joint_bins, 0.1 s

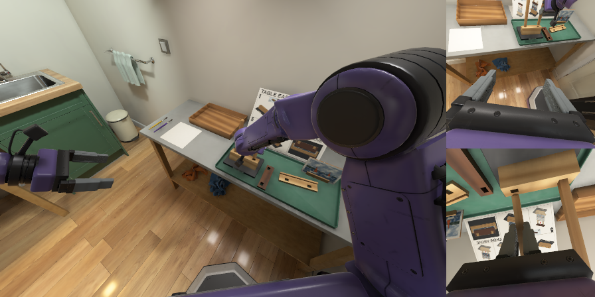R joints 147 -12 13 109 -68 -40 134, 579 -213 153, 56 -44 -71, 62 78 1, 15. L joints 152 109 54 127 91 92 -60, 407 296 287, 36 -67 -65, -87 -49 1, 94. Torso joints 696. Camera 130 -8 632, 68 -7 -73, -11 -99 0

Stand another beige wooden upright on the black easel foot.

126 130 129 128 124 126 132 0 128 128 128 128 128 128 128 255 128
